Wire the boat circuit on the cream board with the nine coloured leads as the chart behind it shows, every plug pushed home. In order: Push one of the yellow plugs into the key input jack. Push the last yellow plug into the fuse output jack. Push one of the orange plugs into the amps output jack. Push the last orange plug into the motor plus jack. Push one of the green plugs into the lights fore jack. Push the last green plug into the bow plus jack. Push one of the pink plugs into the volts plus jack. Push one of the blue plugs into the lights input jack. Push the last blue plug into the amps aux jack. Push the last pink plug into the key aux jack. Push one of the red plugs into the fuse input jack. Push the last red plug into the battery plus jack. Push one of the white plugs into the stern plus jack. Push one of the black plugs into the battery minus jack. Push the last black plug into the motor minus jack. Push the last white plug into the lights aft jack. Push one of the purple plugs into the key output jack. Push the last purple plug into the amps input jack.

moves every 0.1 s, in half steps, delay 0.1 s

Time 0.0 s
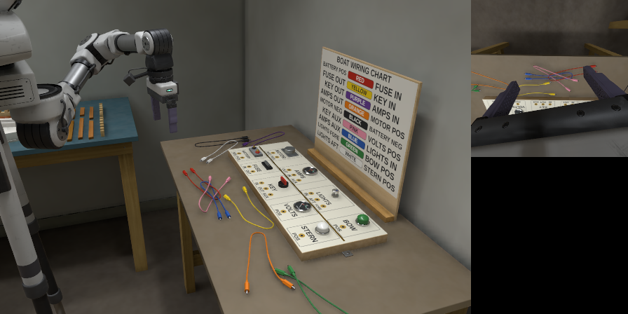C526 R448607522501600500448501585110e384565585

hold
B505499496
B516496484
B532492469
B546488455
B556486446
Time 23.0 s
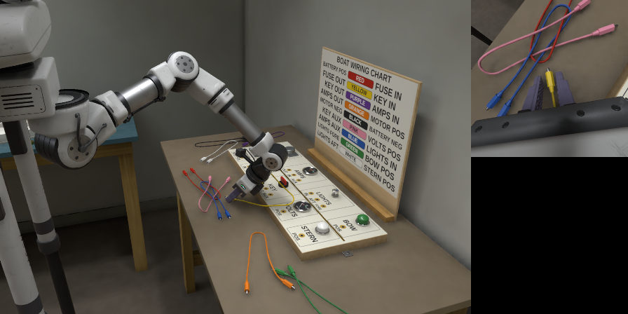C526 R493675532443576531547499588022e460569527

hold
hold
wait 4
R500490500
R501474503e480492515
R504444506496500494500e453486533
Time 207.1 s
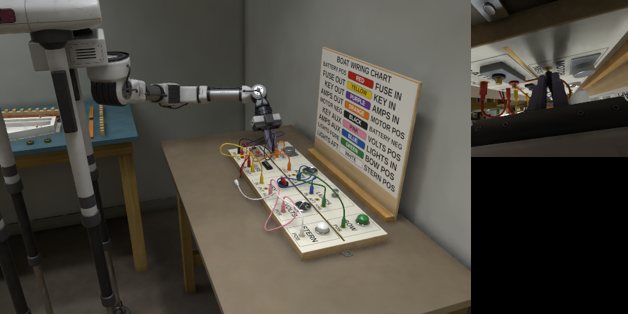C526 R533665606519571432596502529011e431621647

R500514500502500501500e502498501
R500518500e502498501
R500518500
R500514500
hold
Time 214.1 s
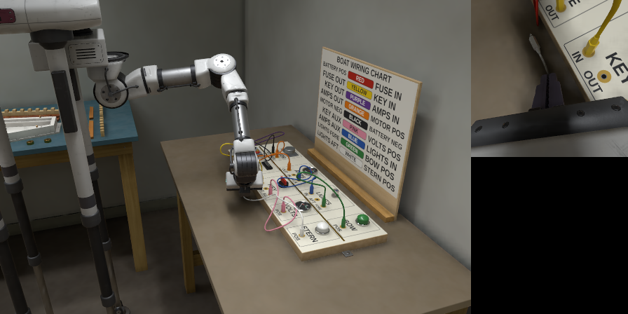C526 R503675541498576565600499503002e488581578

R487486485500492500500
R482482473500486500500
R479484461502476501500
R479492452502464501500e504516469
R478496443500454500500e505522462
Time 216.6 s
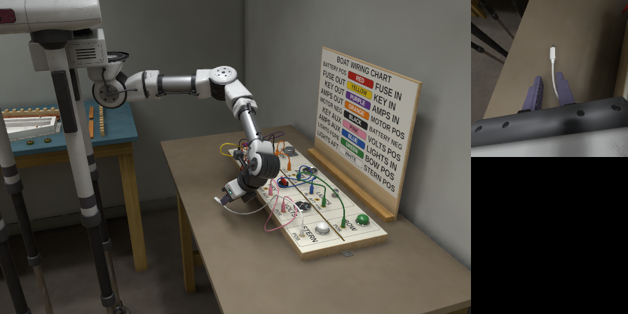C526 R489667518455574550573499568023e489589568

R483490523506506505500e498478504
R490496511
hold
hold
hold
R497506507501504503500
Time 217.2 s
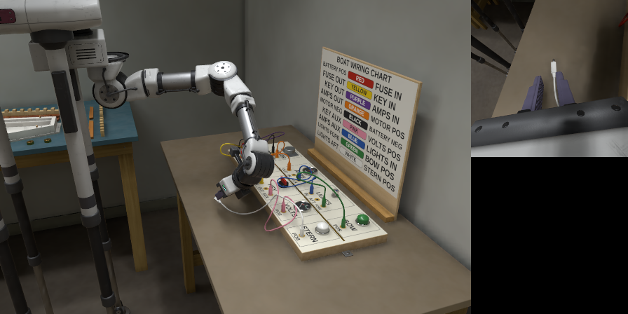C526 R486665523454570555576499565023e489585569

R492512516501508503500
R484524530504512502500
R480530537504516502500
R482532533504514502500
R489526523502510501500e500504504
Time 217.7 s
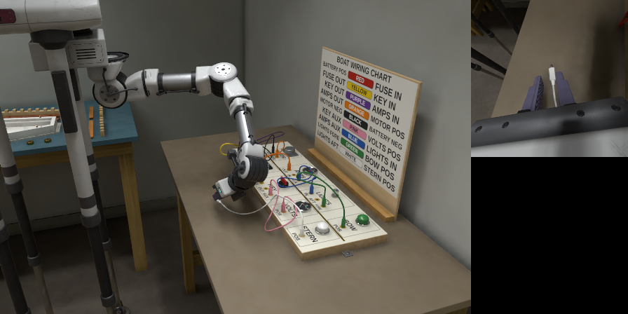C526 R483669527457568559580499559023e489587571

R495520511
R498516504
R500512500
R500508500
R500504500500500500500
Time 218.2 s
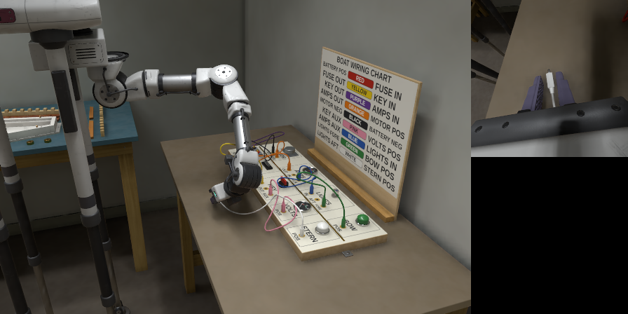C526 R481674531460568562583499556023e489589572

hold
hold
R500504500500500500477
hold
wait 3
R500504500
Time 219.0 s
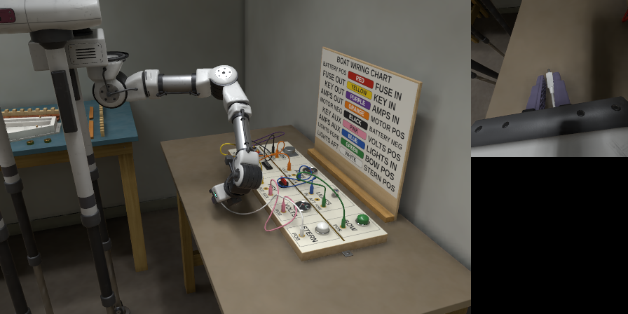C526 R481674531459567562583499556010e489589571

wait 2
R503494499
R506482496
R516456490496496498500
R523438484492492494500e497458512
R531430477484484488500e493446528
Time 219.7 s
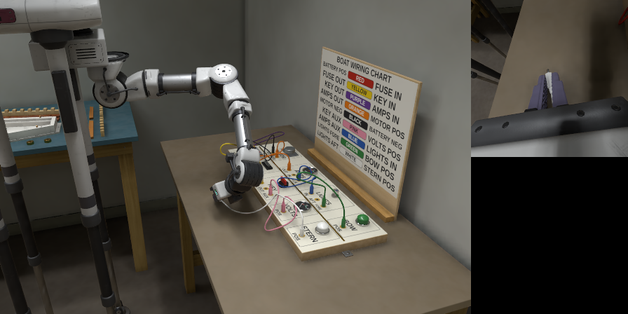C526 R482671530459568561583499556009e489587572

R537432473477478483500e490444540
R545432466472470475500e487444547
R549430462468464469500
R553428459468462465500
R554430461470460461500
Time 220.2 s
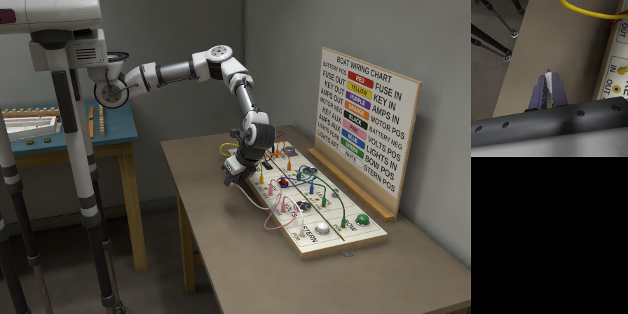C526 R492654522463585537569499572009e486573582

R557438465472462460500
R563448470475462459500e481476544
R572464479478462458500e485488541
R581480492481462456500e488504543
R591496504485462453500e492510536
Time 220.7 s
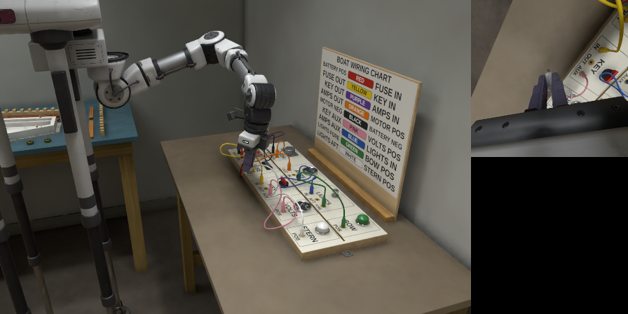C526 R507639514488599507541499591009e481565593

R595508510487462454500
R600512514489460453500
R600512514495460451500
R600512514497462450500e502488481
R600512513501462452500e508492469
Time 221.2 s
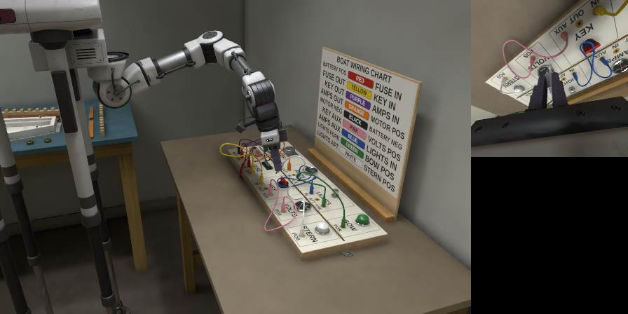C526 R531640516528596499507499600009e479566599

R600512514503462453500e514500456
R595516514506464454500e521514448
R579528511509470462500e521524446
R560540509508478473500e521532452
R535554506506486483500e516538466
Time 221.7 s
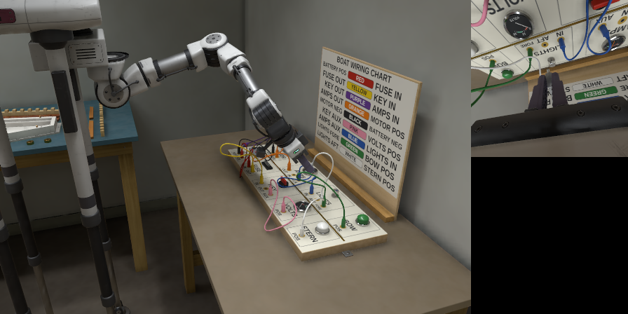C526 R555644519560578515477500597009e483567588

R516564503e513538477
R504566500502498496500
R502558501
R499544502
R500526500
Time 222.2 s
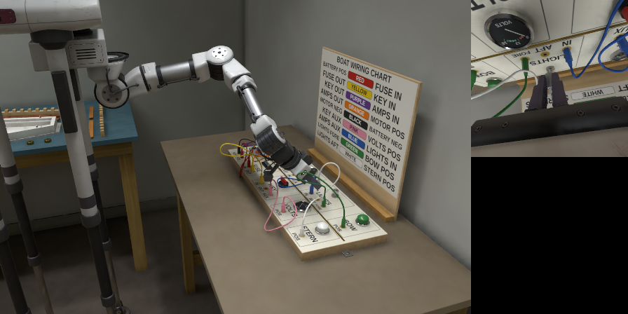C526 R559658520566573521470499596009e486577582

R500512500
hold
hold
hold
R500506500
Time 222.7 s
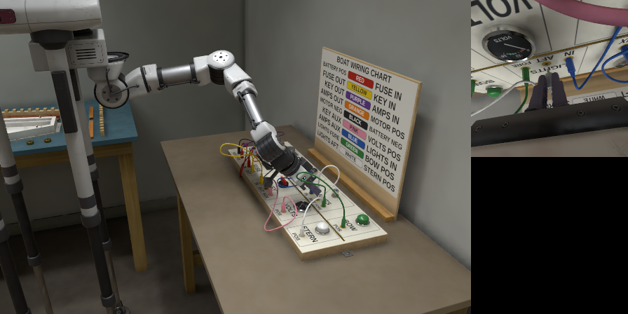C526 R559662520566573521471499596009e487579582

R501512498
R501516498
R500514500
R500510500
R500510500499500502500e501498494
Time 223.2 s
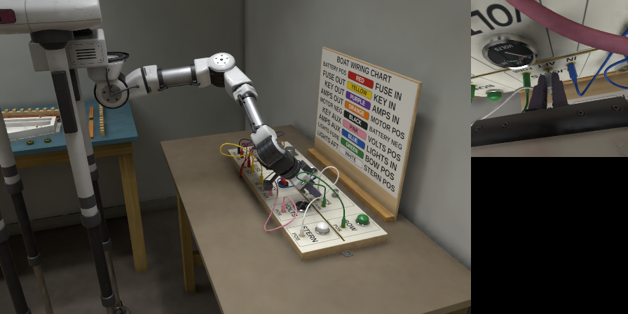C526 R559665519566573521471499596009e487581582

R498512499e501498494
R498516499e501506498
R498520499
R498522499
hold
